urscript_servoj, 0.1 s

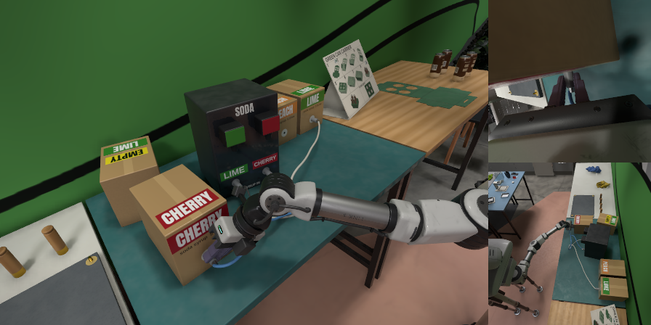R joints -85 82 69 53 119 60 46, 674 698 57, 44 50 -75, -6 -81 -58, 17. Torso joints 576. Camera 309 875 559, 65 -53 -55, -67 -73 -9
servoj([-1.4799, 1.4265, 1.2092, 0.9195, 2.0838, 1.0544, 0.8018])
rq_move(217)
set_torso([0.576])

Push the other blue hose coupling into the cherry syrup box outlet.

servoj([-1.4866, 1.4229, 1.2055, 0.9265, 2.0759, 1.0519, 0.8146])
rq_move(255)
